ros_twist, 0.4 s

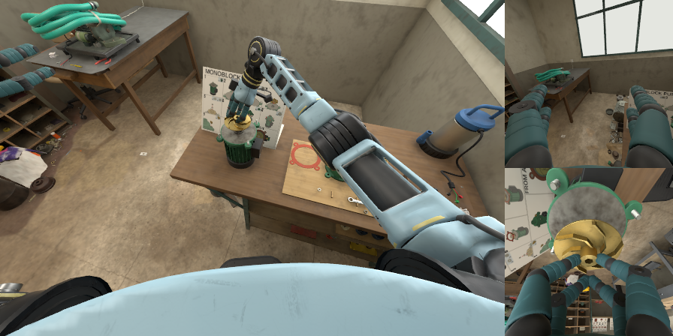R 613 26 262, 0 45 -89, -100 5 2, 18, tips 18 -17 129, 19 17 130, -19 5 131, -19 -4 131. L 477 426 527, 100 4 -7, 3 -99 -14, 112, tips 19 66 131, 19 -66 131, -19 -66 131, -19 66 131. Base. Camera 124 -3 674, 53 -4 -85, -8 -100 0

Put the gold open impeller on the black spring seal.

right_twist: {linear: {x: 0.000, y: 0.000, z: -0.012}, angular: {x: 0.00, y: 0.00, z: 0.00}}
right_gripper: {position: 0.003}
right_thumb: {thumb_x: 0.000, thumb_y: 0.000, thumb_z: 0.000}
right_index: {index_x: 0.000, index_y: 0.000, index_z: 0.000}
right_middle: {middle_x: 0.000, middle_y: 0.000, middle_z: 0.000}
right_ring: {ring_x: 0.000, ring_y: 0.000, ring_z: 0.000}
left_twist: {linear: {x: 0.000, y: 0.000, z: 0.000}, angular: {x: 0.00, y: 0.00, z: 0.00}}
left_gripper: {position: 0.112}
left_thumb: {thumb_x: 0.000, thumb_y: 0.000, thumb_z: 0.000}
left_index: {index_x: 0.000, index_y: 0.000, index_z: 0.000}
left_middle: {middle_x: 0.000, middle_y: 0.000, middle_z: 0.000}
left_ring: {ring_x: 0.000, ring_y: 0.000, ring_z: 0.000}
cmd_vel: {linear: {x: 0.000, y: 0.000}, angular: {z: 0.000}}
